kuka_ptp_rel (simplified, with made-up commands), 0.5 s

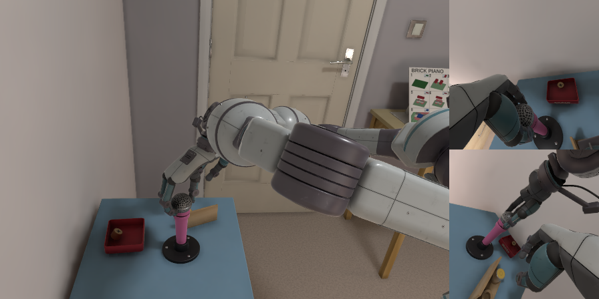R joints 72 55 -33 119 53 -62 8, 757 -230 167, 38 1 -92, 75 58 31, 31, tips 21 33 153, 33 84 154, 9 84 154. L joints 140 7 -113 85 81 -93 123, 797 -76 176, -1 1 -100, -66 -75 0, 49, tips 21 -23 153, 30 -93 155, 6 -93 154. Torso joints 411. Camera 648 692 781, 4 -87 -48, -99 -9 6

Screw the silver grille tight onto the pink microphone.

R: PTP_REL {A1 -0.09, A2 0.19, A3 0.14, A4 0.07, A5 0.16, A6 0.13, A7 -0.02}
L: PTP_REL {A1 -1.19, A2 12.78, A3 2.39, A4 10.51, A5 -9.22, A6 28.50, A7 -43.85}
L: GRIP(35.2)
L: SET_thumb({thumb_x -0.7, thumb_y 8.2, thumb_z 1.0})
L: SET_index({index_x 0.4, index_y -5.9, index_z 0.8})
L: SET_middle({middle_x -0.4, middle_y -1.2, middle_z 0.5})
